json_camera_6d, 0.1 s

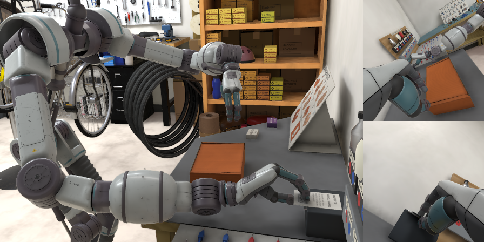R 315 198 946, 90 43 -1, 40 -84 -38, 0, tips 21 46 153, 30 66 154, 6 67 153. L 182 -20 1313, 6 99 16, -4 -15 99, 20, tips 21 -38 153, 30 -78 155, 6 -78 154. Base. Camera 591, -6 -94 -32
{"right": {"position": [0.315, 0.198, 0.946], "rotation": [0.174, -0.332, 0.927, 0.395, -0.839, -0.375], "gripper": 0.000, "thumb": [0.021, 0.046, 0.153], "index": [0.030, 0.066, 0.154], "middle": [0.006, 0.067, 0.153]}, "left": {"position": [0.182, -0.020, 1.313], "rotation": [-0.997, 0.069, -0.032, -0.042, -0.154, 0.987], "gripper": 0.020, "thumb": [0.021, -0.038, 0.153], "index": [0.030, -0.078, 0.155], "middle": [0.006, -0.078, 0.154]}, "base": [0.000, 0.000, 0.000]}

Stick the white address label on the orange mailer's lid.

{"right": {"position": [0.313, 0.170, 0.937], "rotation": [0.174, -0.331, 0.927, 0.396, -0.839, -0.374], "gripper": 0.000, "thumb": [0.023, 0.057, 0.149], "index": [0.030, 0.060, 0.152], "middle": [0.006, 0.065, 0.152]}, "left": {"position": [0.181, -0.020, 1.314], "rotation": [-0.997, 0.069, -0.031, -0.042, -0.153, 0.987], "gripper": 0.020, "thumb": [0.021, -0.038, 0.153], "index": [0.030, -0.079, 0.155], "middle": [0.006, -0.079, 0.154]}, "base": [0.000, 0.000, 0.000]}
